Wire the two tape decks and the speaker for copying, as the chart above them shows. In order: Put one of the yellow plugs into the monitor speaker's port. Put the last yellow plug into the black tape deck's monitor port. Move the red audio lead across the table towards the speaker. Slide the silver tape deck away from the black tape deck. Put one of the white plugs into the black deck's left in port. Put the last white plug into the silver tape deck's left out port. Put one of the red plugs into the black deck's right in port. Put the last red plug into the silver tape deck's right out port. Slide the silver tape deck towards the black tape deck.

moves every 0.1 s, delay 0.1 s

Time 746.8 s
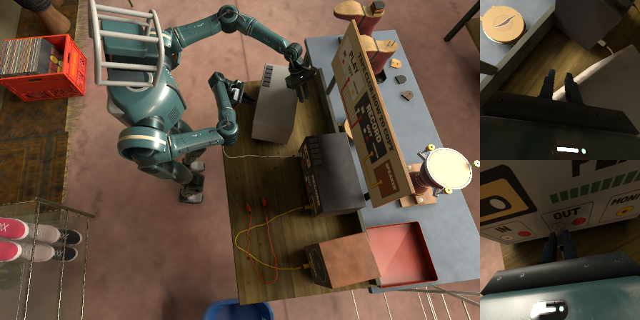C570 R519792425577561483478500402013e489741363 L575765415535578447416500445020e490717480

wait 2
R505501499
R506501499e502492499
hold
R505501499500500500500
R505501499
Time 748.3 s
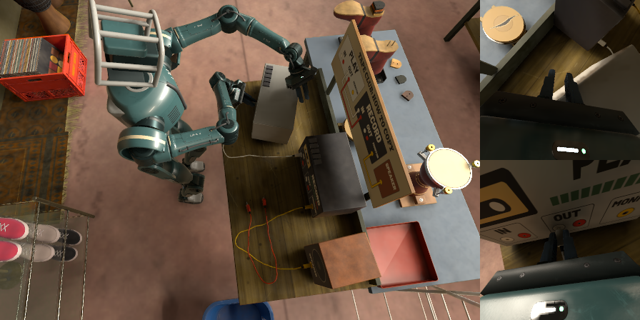C570 R520792425577561483478500402013e489739363 L575765415535578447416500445020e490717480

R505501499
R507501499500500499500 L499502501
R510500498 L497503501
R512500498500500498500 L495504502
R514500497 L493505502
R517500497500500496500 L491507502
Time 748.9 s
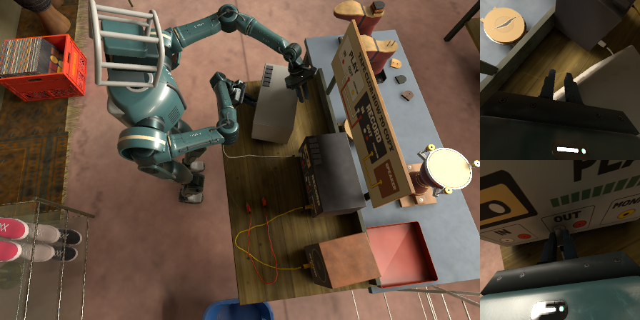C570 R520792425577562483478500402013e489739363 L574765415536577447417501445019e490717482

R519500496 L489508503
R518500496
R517500497500500499500
hold
hold
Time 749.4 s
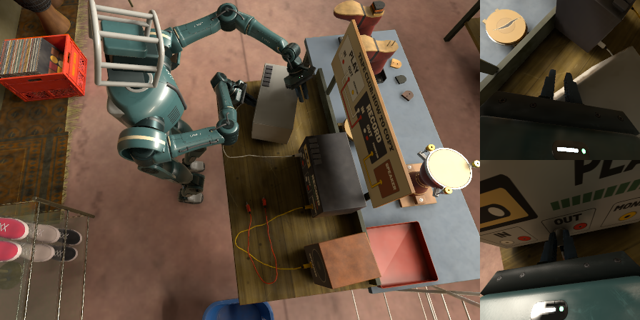C570 R521792424577562483479500402013e489739363 L574765415538576447417502444018e489716483

R508500498 L495507501
R501500500500500499500 L500504501
R499500500 L500502500
hold
hold
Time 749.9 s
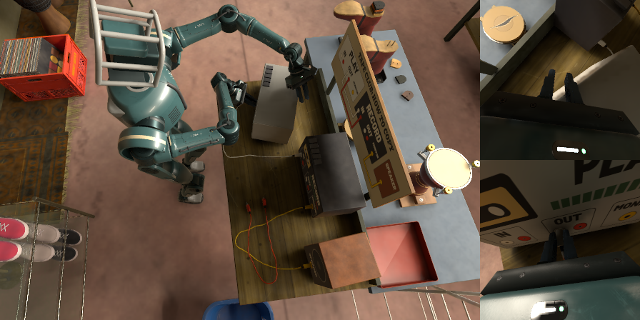C570 R521792424577561483479500402013e489739363 L575765415535578447416500445020e490717481

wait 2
R499500500500500500510
R500500500500500500509
hold
R500499500
R496493501e501490501
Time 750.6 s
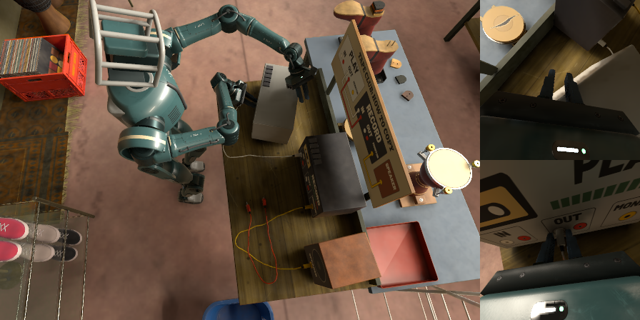C570 R521792424577561483479500402022e489739363 L575765415535578447416500445020e490717481

R491485502e501482505
R487479503501497501500e503478500
R486474501501494502500e505481492
R485465496501487503500
R484458492502480504504
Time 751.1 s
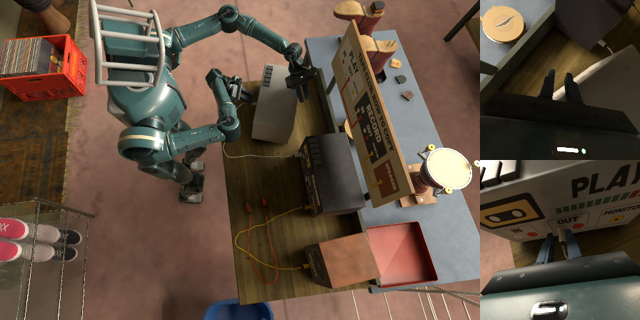C570 R515780425577563492488501401022e492729359 L575765415535577447416500445020e490717481

R486455484502476505500
R489456477502475505500
R492458470501475505500
R495461466500476505500
R499468460500477504500
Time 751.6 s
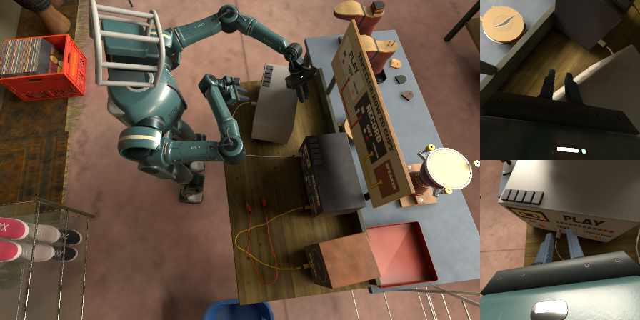C570 R509757412567570526531505405026e494716327 L575765415535577447416500445020e490717481

R502475456500477503500
R506484451500478503500e467500418
R509492450500479502500
R512501449499479501500
R513508449499480501500
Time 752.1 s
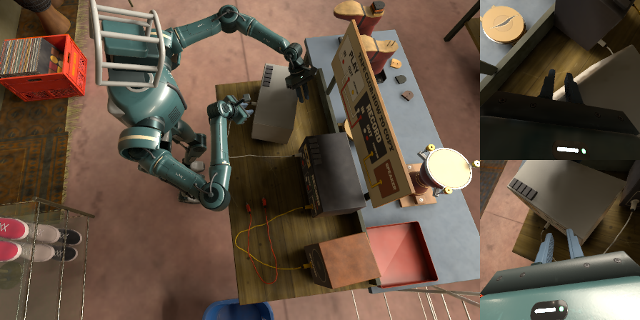C570 R513751385547573550568507427026e476717287 L575765415535578447416500445020e490717481

R514513450499481501500
R515516451500481500500
R515519452500481499500
R515521451500482499500
R514523452500483498500e476510486
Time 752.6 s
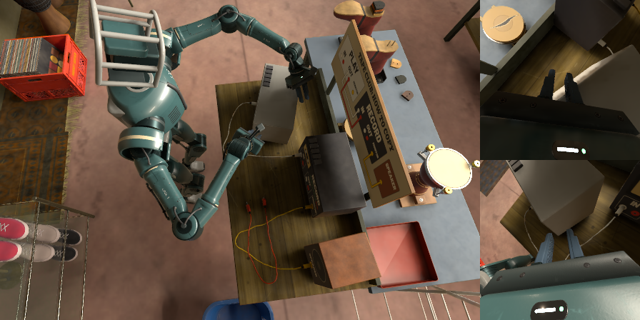C570 R519759362529573562586508450026e457726270 L575765415535578447416500445020e490717481

R513524453500483498500
R513524453500484498500
R512524453501484498500
R512523453502485498500
R511523452503486497500
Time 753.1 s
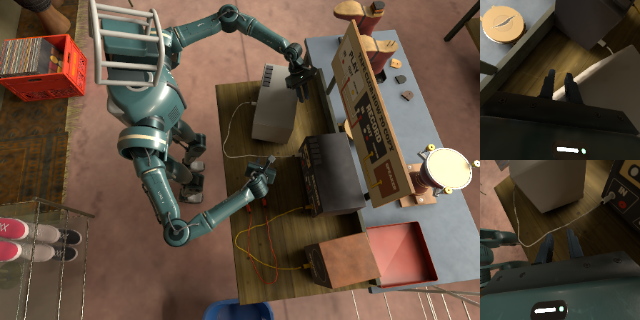C570 R525771337512570570597506477026e451732267 L575765415535578447416500445020e490716481

R509523452503486497500
R508523451503487497500
R507524452504488498500
R506526453504488498500
R504530459505489498500
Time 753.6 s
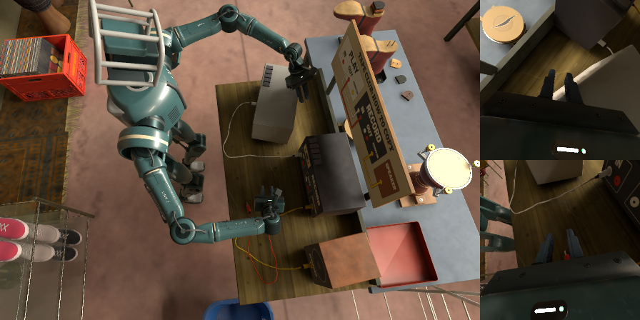C570 R529783312498564577600503500026e456738271 L575765415535578447416500445020e490716481

R503533468505490498500
R501530482504493498500
R500523495502495499500
R499513500
hold
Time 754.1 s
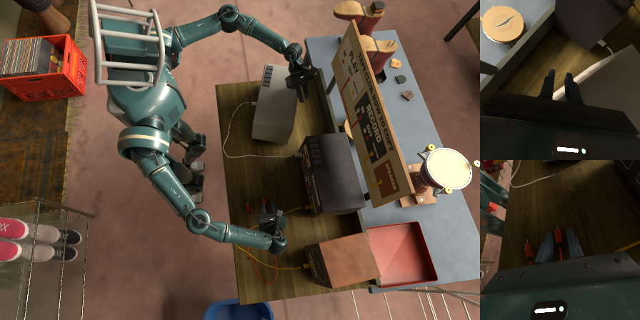C570 R529796304490558581599500512026e465745279 L575765415535578447416500445020e490716481

hold
hold
hold
R497502506500501499500
R494505511500502499500
R494509510
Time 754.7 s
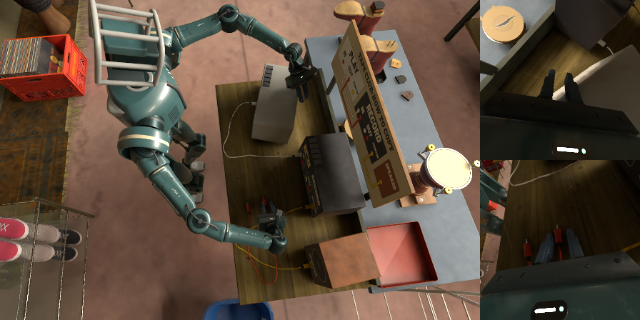C570 R529796305491559580599500511026e462745277 L575765415535578447416500445020e490716481

R497510506e497501497
R499512503e501502501
R500511501
R500507501
hold
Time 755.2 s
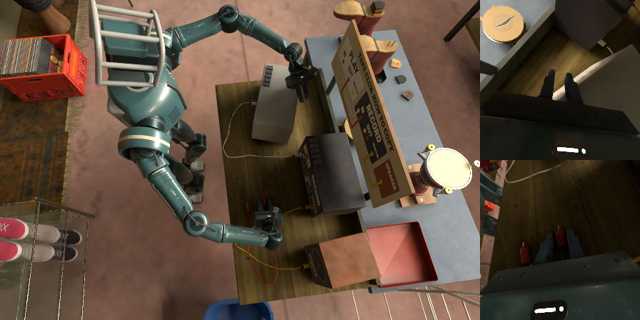C570 R527801307492559581600500510027e462746277 L575765415535578447416500445020e490717481

hold
R500502500500500500474
R500501500
hold
hold
hold
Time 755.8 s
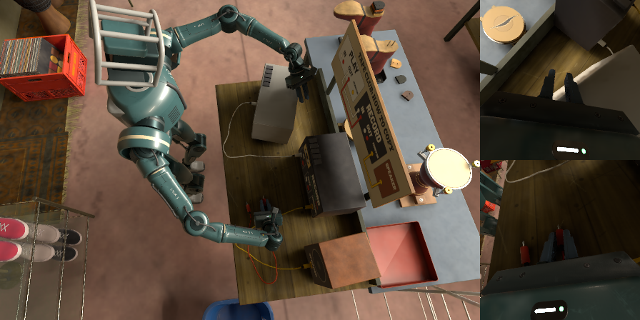C570 R527801307492558581599500510014e462746277 L575765415535577447416500445020e490717481

R501501501
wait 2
R501493501
R501485501500501500500
R501476501500504500500
R503473502500508500500
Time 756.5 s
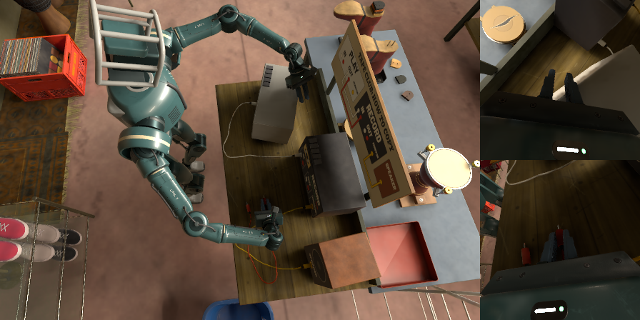C570 R527797308493559581600500509013e460744275 L575765415535578447416500445020e490717481

R508473509500515500500
R514476518500523500500
R518485525500527500500
R520496529500528500500
R522505531501528500500
